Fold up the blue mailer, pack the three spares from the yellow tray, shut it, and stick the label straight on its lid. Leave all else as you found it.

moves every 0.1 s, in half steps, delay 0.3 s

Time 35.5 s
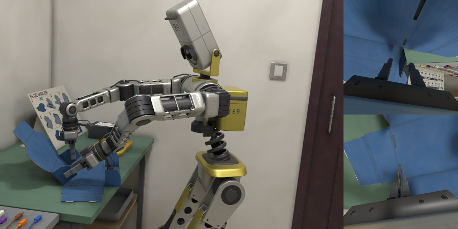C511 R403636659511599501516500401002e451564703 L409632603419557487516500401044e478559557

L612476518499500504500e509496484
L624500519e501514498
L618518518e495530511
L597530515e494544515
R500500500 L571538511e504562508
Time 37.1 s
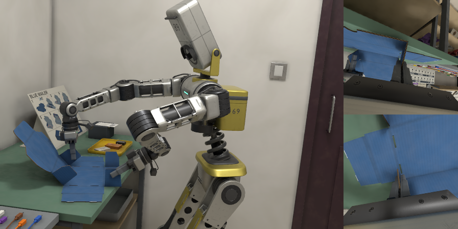C511 R404636659511599502516500401002e451564703 L451634610416553486516500401002e481571555

L493498500502500484500
L487496498504500471500
L485496497506500465500
L485498497506500465500
L485498497506500465500
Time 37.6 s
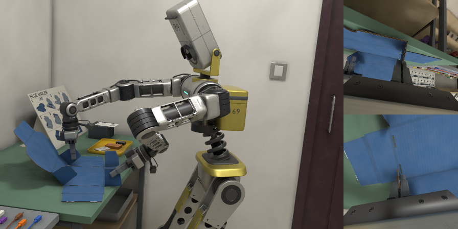C511 R404636659511599502516500401002e451564703 L450633610421560487516499401002e481569554

L485500497507498463500
L484500498507498463500
L484502498506498465500
L482502497506500465500
L483504496506498465500
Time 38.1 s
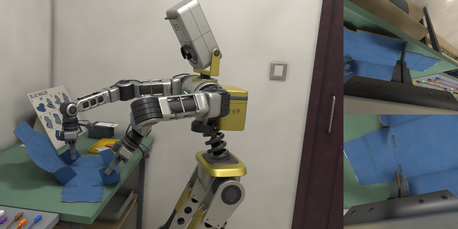C511 R403636659511599502516500401002e451564703 L445632609450586491516499401002e484556548

L483506496506498465500
L484506498506498465500
R500500500499500504500 L484508498504498466500
R503502500499500509500 L485510497504500466500
R503502500499498512500 L485510497504500466500
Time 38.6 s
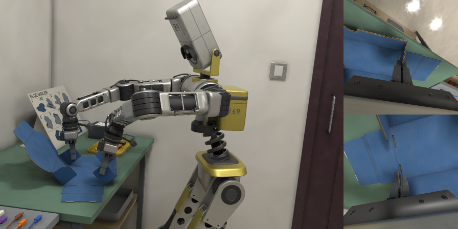C511 R403636659511599502516500401002e451564703 L441632608482598497516500401002e482553550

R503502500498498513500 L485512497505498469500
R504502501498500516500 L485512497e487510522
R504504501497500518500 L484514498499500502500
R506504499496498519500 L481516496497500515500
R507506497497498522500 L479522495495498521500
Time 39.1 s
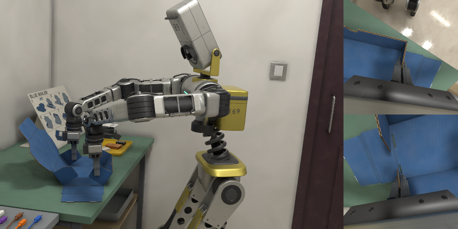C511 R404637659501600501515500401002e451563709 L438634608510599502516500401002e479557555

R507506497495498524500 L479524495495498524500
R508508499496498527500 L483524496495500524500
R507508497496498527500 L483524496495498524500
R507508497496496527500 L483526496495498521500
R507508497495496528500 L487530498497498515500
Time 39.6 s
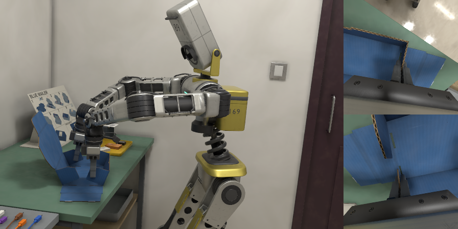C511 R405638660480598497515500401002e452561718 L434635607499600500515500401002e479556556

R507508497496498527500e506500519 L488536496
R505508496495498524500 L492538497
R503508495495498524500 L495538497
R503510495496498519500 L500530497
R505512496497498515500 L503524500
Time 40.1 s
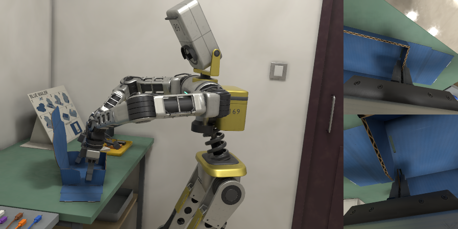C511 R407640660455589494515500401002e454562725 L430639607488599498515500401003e479557555

R502508497
hold
hold
L506514499500500500522
L506510499
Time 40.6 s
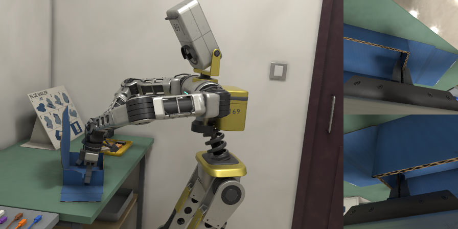C511 R407641660445583492515500401002e455564727 L429641606487599498516500401002e478559556

L500498497
R499508502499500504500 L498482499
L498452496e503464492
L500422486
L500420451502500497500
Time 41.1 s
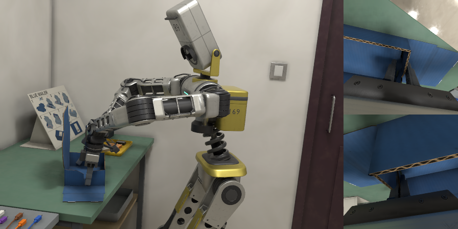C511 R408641659445583491516500401002e455564727 L429641606487599498515500401024e479559555

L499438411506500495500
L502476384512500494500
L508512375516500492500
L512538380514502490500
L514552394513502492500e544526463
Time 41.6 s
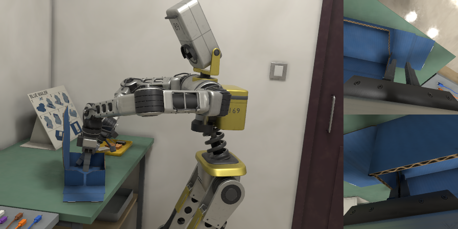C511 R408641659445583491516500401002e455564727 L429624592489599502516503401024e485550546

L512560428512500494500
L508556461509500494500
L504536483505500496500
L501514496
hold
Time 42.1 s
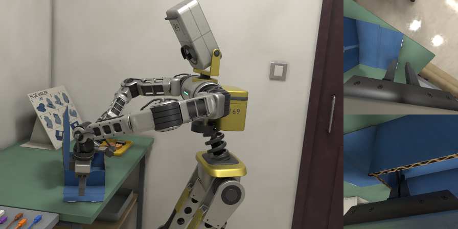C511 R408641659445583491516500401002e455564727 L433636565497599515516516403024e499557533

hold
R499508504495500504500 L499512504504500501476
R499506504490500503500 L500524510507500500500
R499508504489500502500 L500522510506500502500
R498508503492500501500 L499510512505500503500
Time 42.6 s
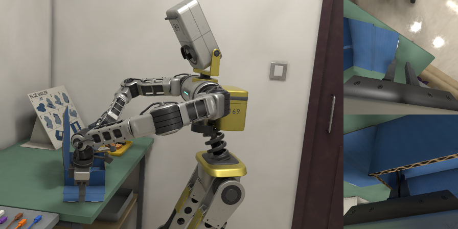C511 R408641659445583490516499401002e455564727 L433640564497598517516518403024e499560533

L499504519507498505500
L495502524507498507500
R499508502502500504500 L495492521506496512500
R499508502507502505500 L497482518507496517500
R499508502510502507500 L497474525508494523500
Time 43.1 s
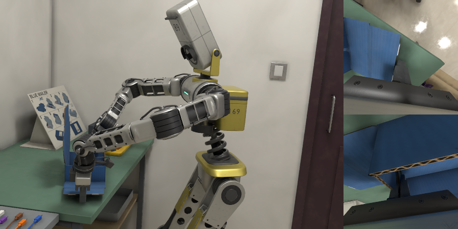C511 R408641659446583485516493402002e456565730 L433644568494597524516524404000e499563533

R498508499508500506500 L494472533510492527500e532486479
R498508499504500505500 L491470543511492530500
L493466551510490531500
L494458560510490527500
L492448566511492523500
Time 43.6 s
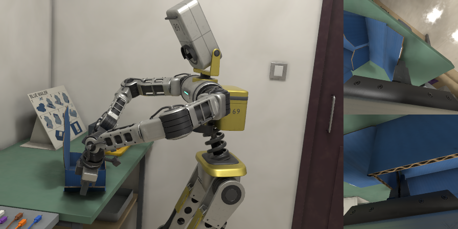C511 R408641659445583491516500401002e455564727 L432638574473592529516534407000e506561529

L488436572513496516500
R497508500 L487436577517498510500
L492460549
L498486516
hold
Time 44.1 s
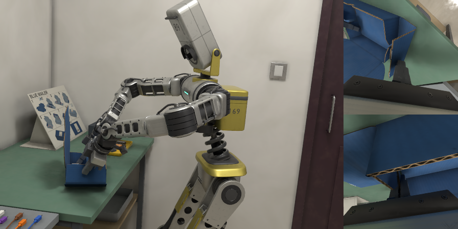C511 R408641659445583490517500401002e455564727 L429623591452581535515546413000e509559527

hold
hold
L498506506503500500540
L496510517504500501540
L490506535500500500534
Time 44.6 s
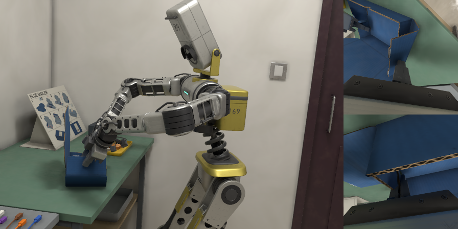C511 R408641659445583490517500401002e455564727 L429620594451579537515549414000e508558527

L488504548491500499500e452494530
L486514551481500499500
L483522544473500500500
L486522527471498499500
L491518513473498500500
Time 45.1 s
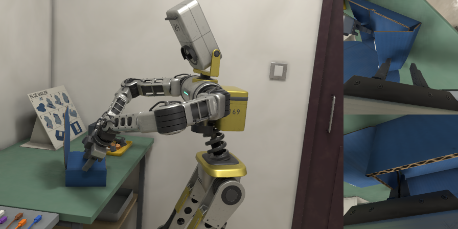C511 R408641659445583491516500401002e455564727 L426622604451581533515544412052e498559533

L491516506474498501500
L489518505476498500500
L491522499476498500500
L493524495474500501500
L495526494473500503500
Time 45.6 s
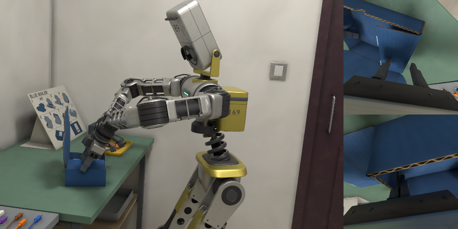C511 R408641659445583491516500401002e455564727 L424626609451586512516523404052e489558542

L493528493476498503500
L489532492485498504500
L487538491493500507500
L493534490
L499526492
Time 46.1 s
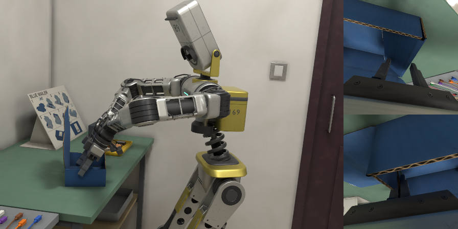C511 R408641659445583491516500401002e455564727 L421634607448585492516500401052e481560552

L500516493
hold
hold
hold
L500500497500500500460
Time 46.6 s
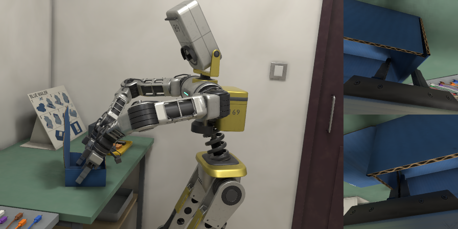C511 R408641659445583491516500401002e455564727 L420639606447584491516500401052e481563552

L499498494500500500460
L499498494500500500460
L500502493
hold
hold
hold
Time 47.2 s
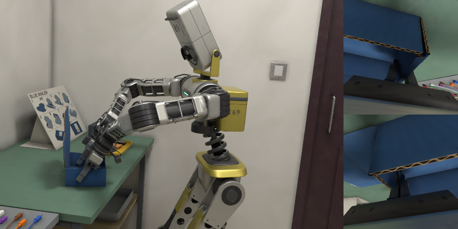C511 R408641659445583490517499401002e455565727 L420639605446584492517501401015e482563551

hold
L501504506500502500500
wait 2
L501514506
L501526506
L501538506
L501548506
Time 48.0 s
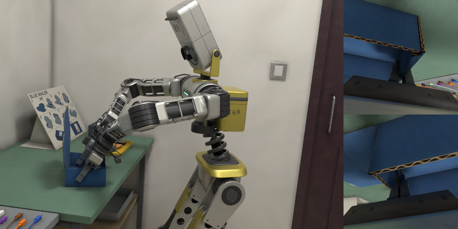C511 R408641659445583491516500401002e455564727 L420639604447584490517499401009e481563552

L502548504
hold
hold
L502544504501502496507
L502546504
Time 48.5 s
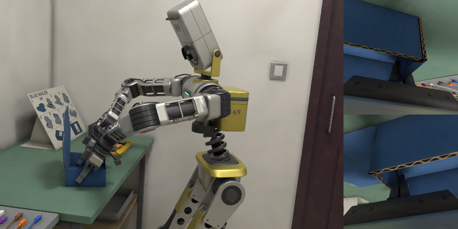C511 R408641659445583491516500401002e455565727 L420640604445583490517499401009e481564552

hold
L499540504
hold
hold
R494506501499500504522 L498528503
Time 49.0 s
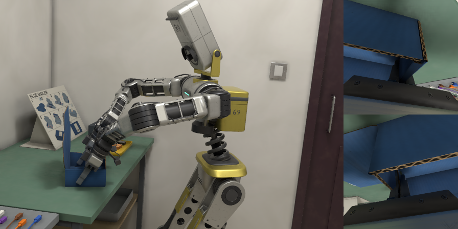C511 R408641659445583491516500401002e455565727 L421641604449586491517499401010e481564553

R494504501 L498522503
R494502501 L498512503
R496496502 L498504503
R508472506 L497500505
R523442512 L496500502
R530422531e516450546 L496502502
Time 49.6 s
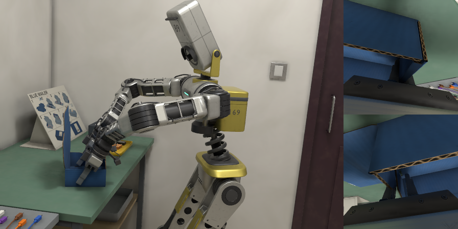C511 R408641659444583490516500401024e455564728 L421641604450586491517499401009e481564552

R525422555500500497500 L497506500
R510452583499500484500 L497508500
R495486604498498472500
R484512612496496460500
R483530610496496453500
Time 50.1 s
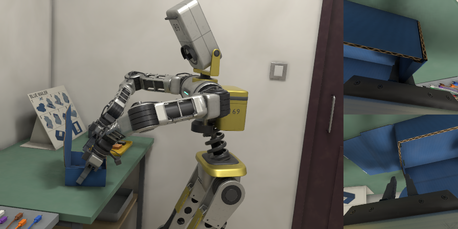C511 R414625666444582490516499401024e459555738 L421641605448585491516499401009e481564552

R484546599495496452500
R489556581495496452500
R494556553497496459500
R500550524498496469500
R503532507498496482500
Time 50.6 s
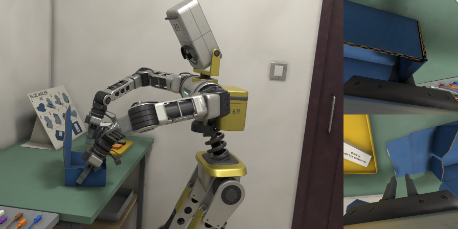C511 R411629695478596486517489402024e469553753 L421641605449585491516499401009e481564552

R502512501500498493500
hold
R500502500
hold
hold
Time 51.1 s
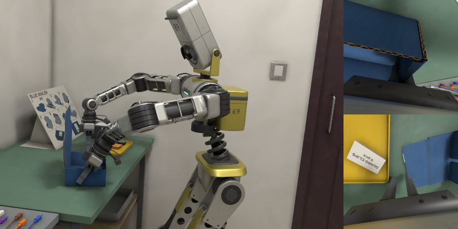C511 R410639702503599483517483403024e465559748 L421641605449585491516499401009e481564552

R507514497496502499476 L497506500505500506500
R512526494491504499500 L497506500510500507500
R509522491491502499500 L498506499510498507500
R503512490493500500500 L498506499508498506500
R503506482493502503500e498496499 L497506500505500506500
R503500475491502506500e504496505
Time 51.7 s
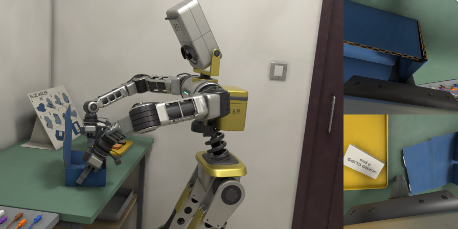C511 R412643701504598479515478404000e466561749 L421641605448585495516505401009e483564550

R502490477489502512500e513498516 L496506502497500505500
R502484484490504515500 L496508502492500504500
R503476475484506518500 L496506502489500505500
R506472465482508522500 L496506502492500504500
R506470457483510524500 L498506503497500505500
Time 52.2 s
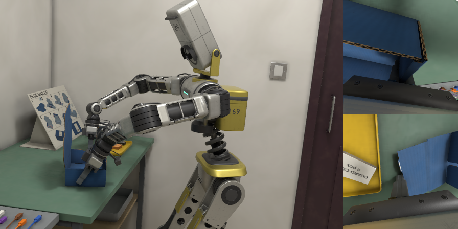C511 R413642697497596472515472405000e468561750 L421641605448585496516505401009e483564550

R508466447481510526500 L498506503
R511458439481510523500
R509448435482510519500
R509438428480506510500e495484497
R509434425480502503500
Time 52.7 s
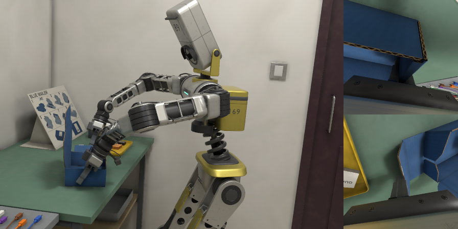C511 R414633688473587459514461409000e475559758 L421641604448585491516500401009e482564552

R505458455489500502500
R502488484
hold
hold
hold
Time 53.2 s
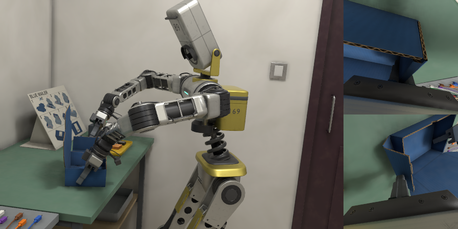C511 R417620673465579449513450414000e474556758 L421641604448585491516499401009e481564552

hold
R499506494498500499540
R500510486496500499540
R503506465500500500537
R502504450509502501500
R501512444519502504500
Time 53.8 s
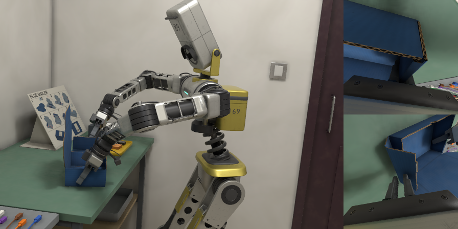C511 R417620672466578448513449415030e474556758 L421641604449585491516499401009e481564552

R498522452527502507500
R495522469526502509500
R493518485523502509500
R493516493524500507500
R492516494524500507500
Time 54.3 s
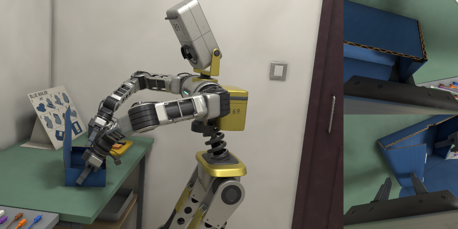C511 R417624659461584462514465407052e463557744 L421641604449585491517500401009e481564552

R491520499525502510500
R490526503525502510500
R491528506525502510500
R491528506523500509500
R489532505513500509500
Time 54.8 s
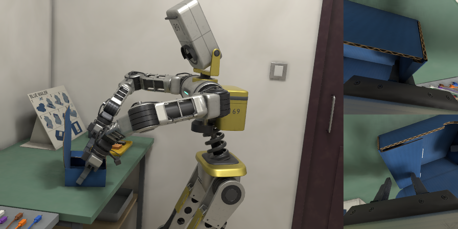C511 R416628657454586480515486402052e458556735 L421641604449585491517499401009e481564552

R487538505504500508500
R489536509
R494526508e500508497
R498516506e500502500
hold
